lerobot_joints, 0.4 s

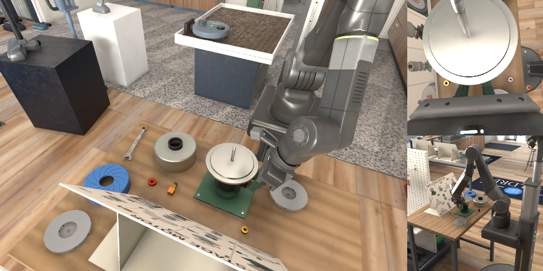R joints -14 37 111 -32 41 131, 462 -38 82, 1 -36 -93, -100 1 -2, 27. Torso joints 453. Base. Camera 870 -34 614, -67 -27 -69, -40 92 4
{"j1.pos": -13.8, "j2.pos": 37.3, "j3.pos": 111.1, "j4.pos": -32.4, "j5.pos": 40.6, "j6.pos": 131.0, "grip.pos": 24, "t1.pos": 453.0, "forward.pos": 0.0, "left.pos": 0.0, "turn_left.pos": 0.0}

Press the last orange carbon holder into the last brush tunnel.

{"j1.pos": -17.7, "j2.pos": 37.0, "j3.pos": 107.8, "j4.pos": -27.7, "j5.pos": 41.2, "j6.pos": 123.6, "grip.pos": 24, "t1.pos": 453.0, "forward.pos": 0.0, "left.pos": 0.1, "turn_left.pos": 0.0}
